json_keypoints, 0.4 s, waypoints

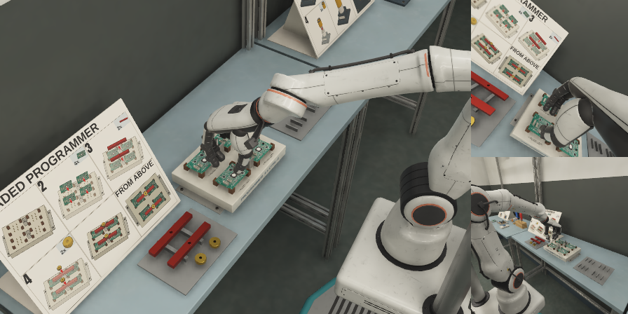R 511 117 107, 2 1 -100, 100 -9 2, 35, tips 21 37 176, 34 93 178, 9 94 178, -14 57 93, -30 55 84. Base. Camera 20 961 1121, 34 -61 -71, -88 -48 0
{"arm": {"points": [508.6, 115.9, 227.1, 483.7, 119.1, 106.6, 537.9, 114.2, 107.6], "thumb": [21.5, 37.4, 176.5], "index": [33.7, 92.9, 178.2], "middle": [8.7, 93.6, 177.5], "ring": [-14.2, 57.2, 93.4], "little": [-30.1, 55.3, 84.4]}, "base": [0.0, 0.0, 0.000]}

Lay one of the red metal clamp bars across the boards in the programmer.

{"arm": {"points": [532.3, 205.6, 221.9, 508.9, 208.5, 101.5, 559.6, 203.4, 102.4], "thumb": [21.5, 40.2, 176.5], "index": [33.7, 92.1, 178.2], "middle": [8.8, 93.3, 177.4], "ring": [-14.3, 57.5, 93.3], "little": [-29.8, 55.8, 83.5]}, "base": [0.2, 0.2, 0.000]}
